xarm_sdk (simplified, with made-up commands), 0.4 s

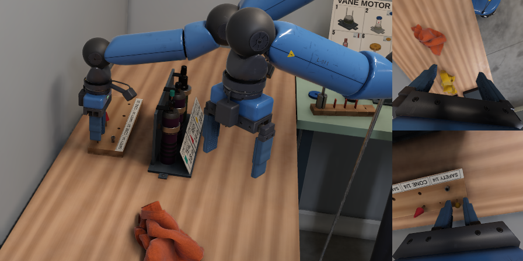R 441 -681 52, 0 0 -100, 83 55 0, 27. L 626 -122 325, 0 0 -100, 0 100 0, 94. Base. Camera 1371 385 881, -68 -54 -50, -66 75 8
right.set_servo_cartesian([441.4, -681.3, 52.2, -180.0, 0.2, 123.6])
right.set_gripper_position(246)
left.set_servo_cartesian([625.8, -121.5, 324.7, 180.0, 0.0, -180.0])
left.set_gripper_position(850)
base.move(0.0, 0.0, 0.0)

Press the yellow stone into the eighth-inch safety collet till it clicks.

right.set_servo_cartesian([441.6, -681.5, 53.0, -180.0, 0.2, 123.6])
right.set_gripper_position(1)
left.set_servo_cartesian([625.8, -121.5, 324.5, 180.0, 0.0, -180.0])
